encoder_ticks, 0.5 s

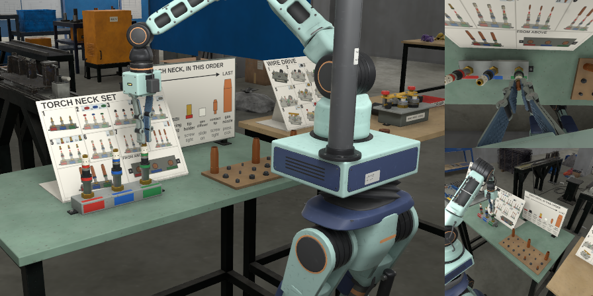R joints 0 46 40 87 -33 58 -146, 526 251 178, 0 0 -100, 26 -97 0, 11. Torso joints 431. Base. Camera -822 1045 586, 75 -60 -28, -62 -78 0
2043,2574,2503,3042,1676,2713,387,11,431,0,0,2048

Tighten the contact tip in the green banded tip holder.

1935,2526,2333,3043,1817,2673,1001,0,430,0,0,2048
